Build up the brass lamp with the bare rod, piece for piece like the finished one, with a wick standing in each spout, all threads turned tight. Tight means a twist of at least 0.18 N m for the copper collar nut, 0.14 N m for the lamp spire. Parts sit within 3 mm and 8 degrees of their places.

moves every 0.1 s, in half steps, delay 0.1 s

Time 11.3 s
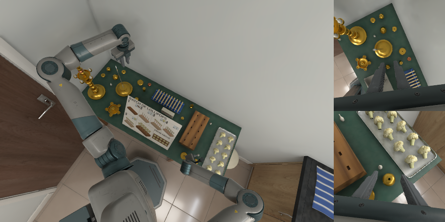C570 R582793257547587515531500405068e605683208 L450716405491599509570500571026e392651342

L412508514504450502500
L410510513502448503500
L411516512502448503500
L412520514502448503500
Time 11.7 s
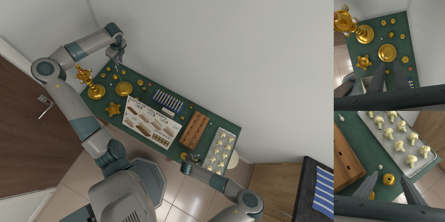C570 R582792257547587515531500405068e605683208 L438718408488599508550500586026e389648339

L414528513502448503500
L416536512500448504500
L420542512500448504500
L427552512500448504500
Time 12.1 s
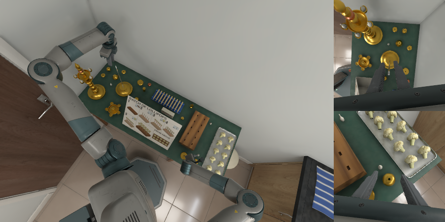C570 R582793257547587515531500405068e605683208 L425722410484599504524500597026e388647337

L434560510501448506500
L441570508501448506500
L450576507500450504500
L456582506500450504500
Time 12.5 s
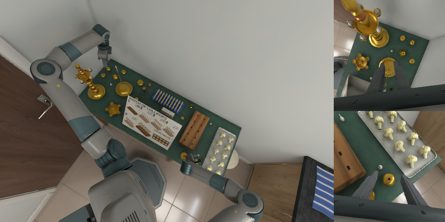C570 R582792257547587515531500405068e605683208 L414731412481598499496500600026e388649338

L465586505500450504500
L472590503500448504500
L479594504500448504500
L482598502499448503500
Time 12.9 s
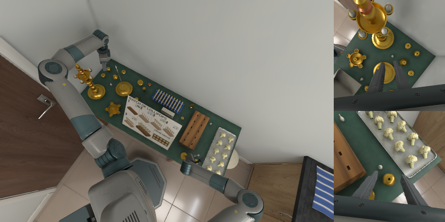C570 R582792257547587515531500405068e605683208 L408745414480598493469500595026e390655342

L487600501499448503500
L488604500499448503500
L488606500498448504500
L489608502498450504500
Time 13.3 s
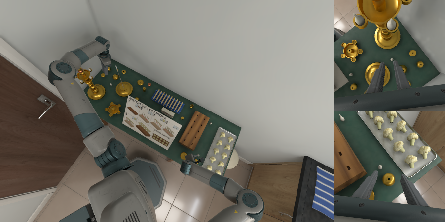C570 R582793257547587515531500405068e605683208 L406761414482597487443500583026e393664347

L489610502498450504500
L491610501499454503500
L493606500499458503500
L496588500501470502500
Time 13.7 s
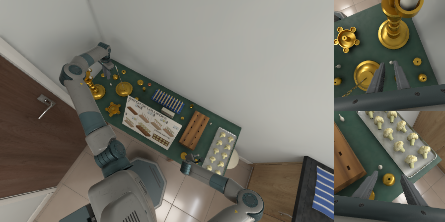C570 R582793257547587515531500405068e605683208 L404778415484597480423501564026e398676352

L496566498501482502500
L498538497501492502500
hold
hold
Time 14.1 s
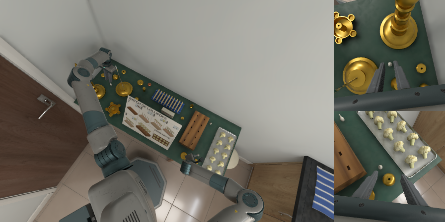C570 R582793257547587515531500405068e605683208 L403790416486597478415500553026e402685355

hold
hold
L502508499
L502520499
L502538499
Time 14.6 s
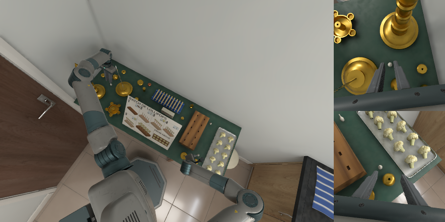C570 R582792257547587515531500405068e605683208 L404791415486597478415500553026e402686355

L500550500
L501550497
L499540498
L501526497
